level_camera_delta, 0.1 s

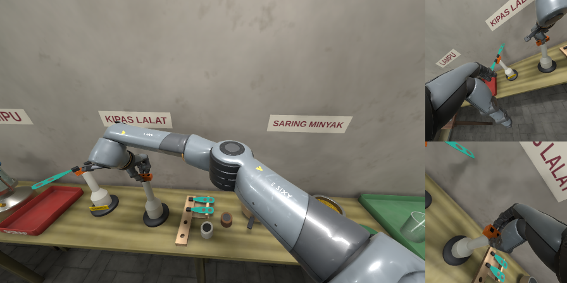R -292 425 437, 13 99 4, -6 -3 100, 16, tips 17 31 123, 25 64 124, 6 63 124, -14 43 56. L -509 244 140, 0 100 0, 26 0 -96, 96, tips 17 13 122, 29 -106 123, 6 -107 125, -18 -107 121. Base. Camera 697, 0 51 86, 100 0 0

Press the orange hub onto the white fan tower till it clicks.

R500511500500500500485t502519494i499490497m500491496r500500500 L501500500 B500500500
